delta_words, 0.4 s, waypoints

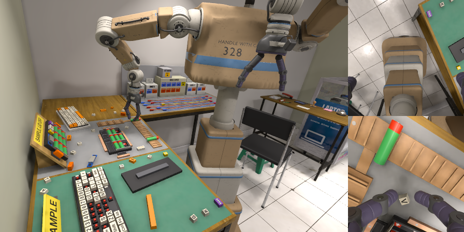R -193 425 944, -6 100 -3, 85 3 -52, 21, tips 0 -19 146, 0 19 147. L 294 102 578, 0 100 0, -99 0 -10, 126, tips 0 75 146, 0 -74 147. Base. Camera 482, 4 38 92, 99 -11 0

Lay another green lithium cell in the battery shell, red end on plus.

R right 7 down 5 away 69 tipaway 1 cw 27 tipright 3 open 1t500500500i500500500 L right 0 tipaway 0 B500500500
